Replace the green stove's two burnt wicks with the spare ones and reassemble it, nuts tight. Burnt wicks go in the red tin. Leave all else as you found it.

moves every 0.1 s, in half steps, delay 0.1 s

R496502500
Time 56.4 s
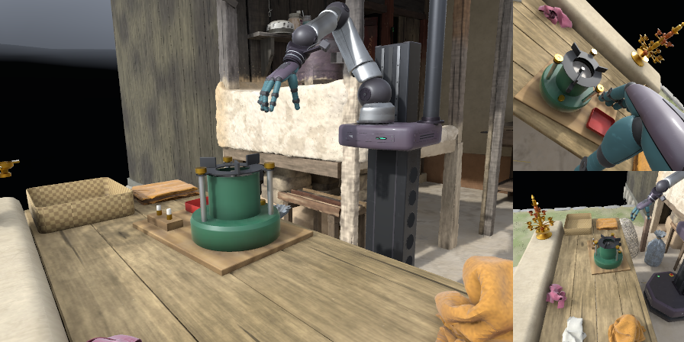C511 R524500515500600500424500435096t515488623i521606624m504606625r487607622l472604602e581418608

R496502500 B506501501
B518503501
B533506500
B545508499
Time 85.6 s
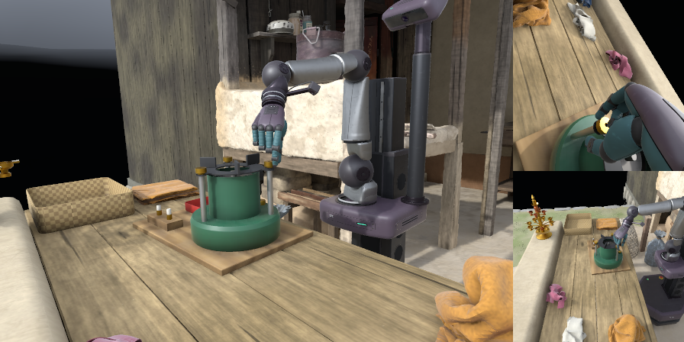C511 R514531460500600500478500402014t515527624i515567625m506543574r490540566l479539560e581470545

R477500492i500501500
R474498512
R465498513
R459500498i500502500
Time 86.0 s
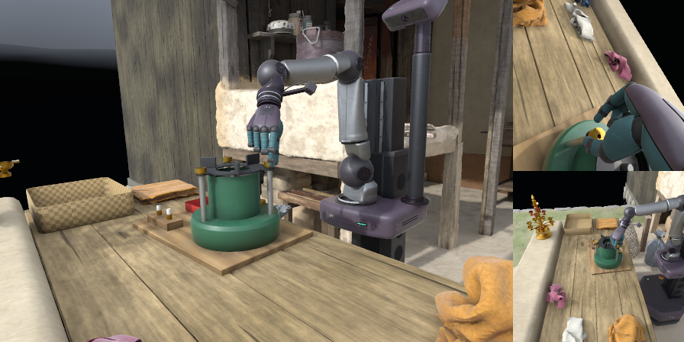C511 R510531457500600500478500402016t519524625i515566625m506543574r490540566l479539560e577470544

R463500494t495505499e461506497
R485498522t495508498
R507498552t497509498
R522496543t499505499
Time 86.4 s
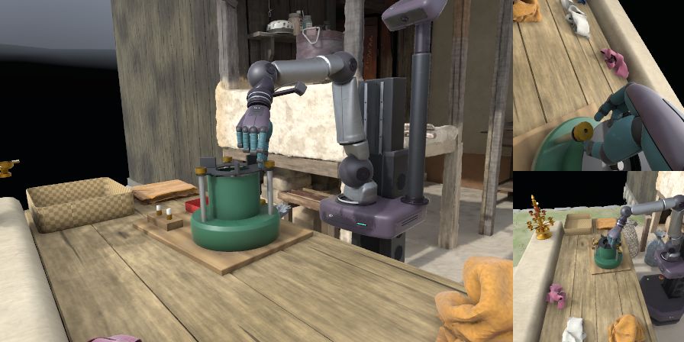C511 R505531459500600500478500402014t514526624i516567625m506543574r490540566l479539560e575470545

R525498512t501499500
R528500491t502498501i500498500
R537500491
R543498507i501495500
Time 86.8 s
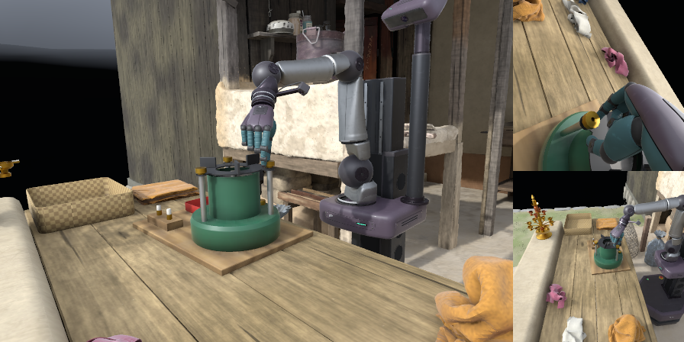C511 R509531461500600500478500402016t514527624i514572626m506543574r490540566l479539560e580470545

R539500511i501493499
R515498483i501491499
R492498452i501491498
R479498459i500497499
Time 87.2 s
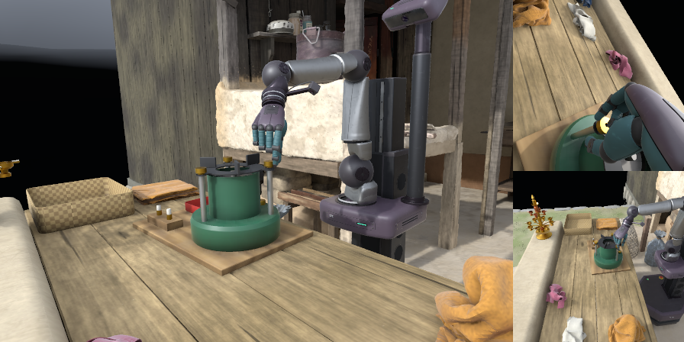C511 R514530460500600500478500402013t515526624i515566625m506543574r490540566l479539560e581470545

R478500490i499502500
R474498512
R465498513
R461498497t498503499
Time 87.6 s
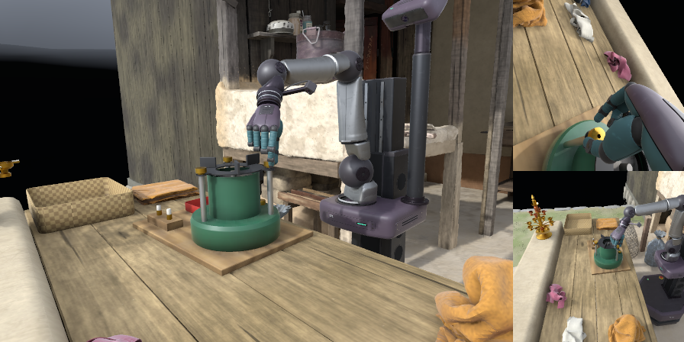C511 R510530457500600500478500402017t517523625i515566625m506543574r490540566l479539560e576470544

R466498493t498505499i500501500
R488498521t499507499
R509498551
R521498545t501503500
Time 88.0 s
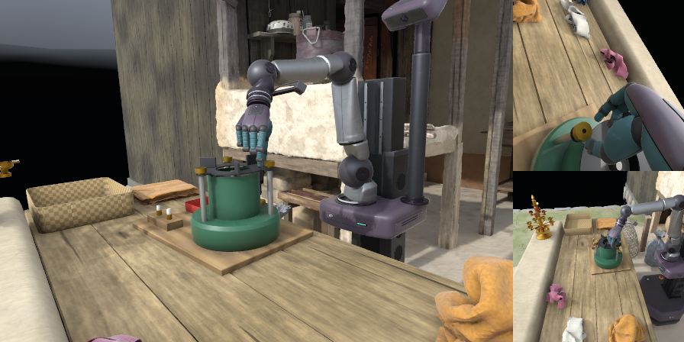C511 R505531459500600500478500402013t514527624i515567625m506543574r490540566l479539560e575470544

R523498513t501499500
R520502485
R519502478
Ri501495500
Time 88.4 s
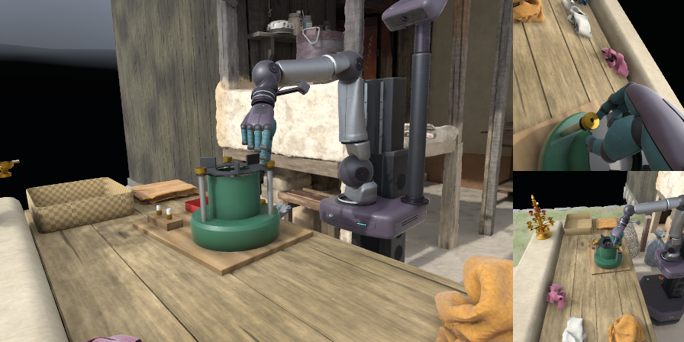C511 R508530461500600500478500402015t515527624i514570625m506543574r490540566l479539560e578470545

hold
Ri500499500
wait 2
Rt500504500i500495500
R502500501
Rt500504500i500499500
Rt500502500i500496499
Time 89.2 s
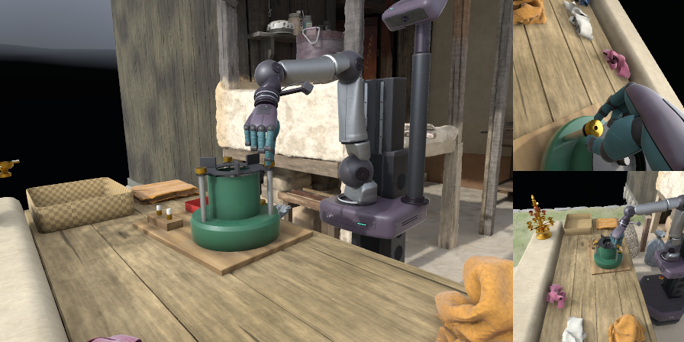C511 R509531459500600500478500402011t515529625i515566626m506543574r490540566l479539560e578470545

Rt501506498i501492497m500500498r500500498l500500498
R499500502t501510497i502487496m500500497r500500497
Rt501511497m500500497l500500497
Rm500500497r500500497
Rm500500497r500500497l501500497
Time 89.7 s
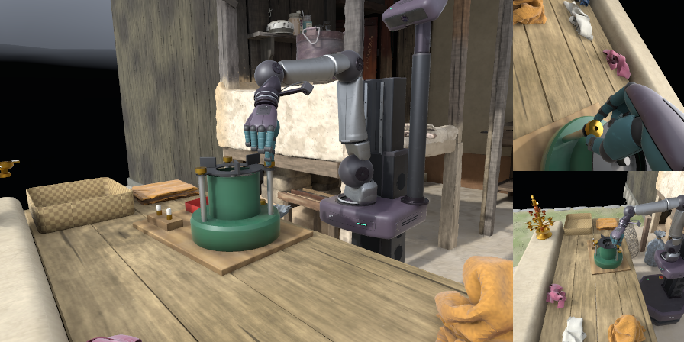C511 R509531459500600500478500402010t515529624i515564625m506544571r490540563l479539557e578470545

Rm500500497r500500497
R501496503m500500497r500500497l501501498
R501494503500494500500m500500497r500500497l500500498
R501494503500470500500
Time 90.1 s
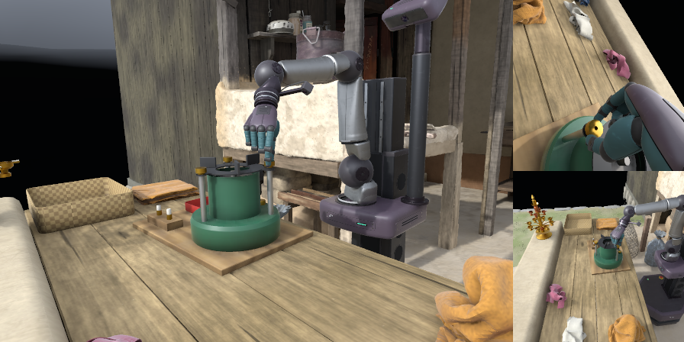C511 R509531459500600500479500402010t515529624i515564625m507544567r491540560l479540554e578470545

R501496503500444500500m500500497r500501498l500500498
R501496503500424500500
R499496502500422500500
R499496502498444499500m500501499r499501499l500501499
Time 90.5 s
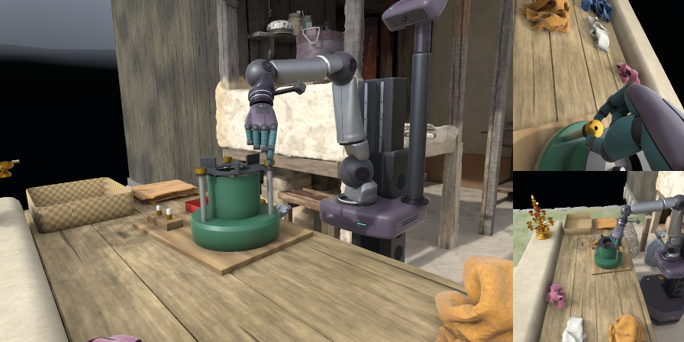C511 R509530459500600500512500401010t515529624i515564625m507544564r491541558l479540552e567472544

hold
hold
R501498503500498500500t502511497r500501499l500501499
hold
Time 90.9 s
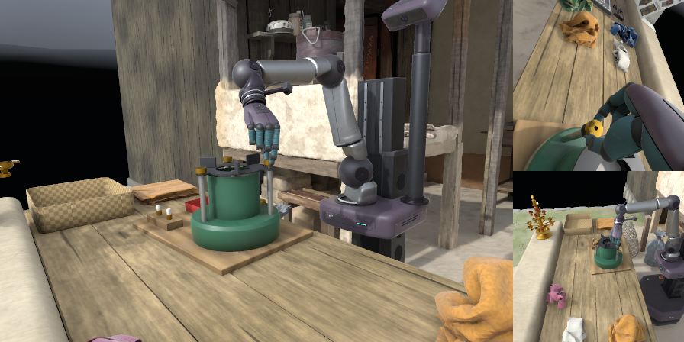C511 R509530459500600500530500405010t515529624i515564625m507545563r490542557l479541551e563473543

hold
R502480501
R504464500500502500500
R512456493500506500500
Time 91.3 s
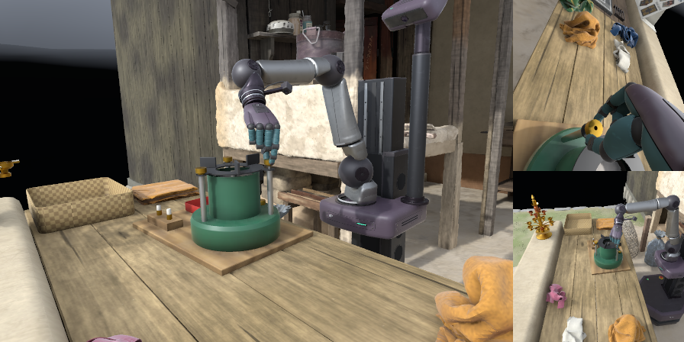C511 R509528459500600500530500405010t516529624i515564625m507545563r490542556l478542551e563473543

R525468485500514500500
R543500469500524500500
R560534457500534500500
R566564449500538500500
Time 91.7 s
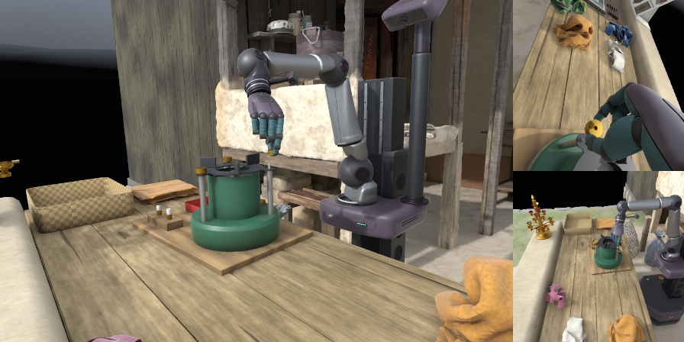C511 R514525455500600500521500402010t516529624i515564625m507545563r490542556l478542551e569471543

R565582451500538500500
R558596456497534501500
R551604462497530501500
R543610469499524502500
